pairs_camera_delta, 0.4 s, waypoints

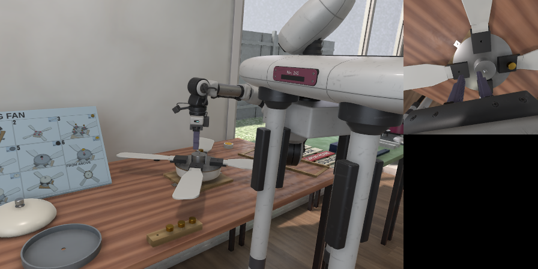R -22 40 1150, -5 96 27, 3 -26 96, 28. Base. Camera 490, 4 -97 -25

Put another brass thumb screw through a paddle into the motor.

position x=-24 y=+38 z=-146 rotation rx=-0.4 ry=-3.5 rz=-1.0 | base forward=+0 left=+0 turn_left=+0.0
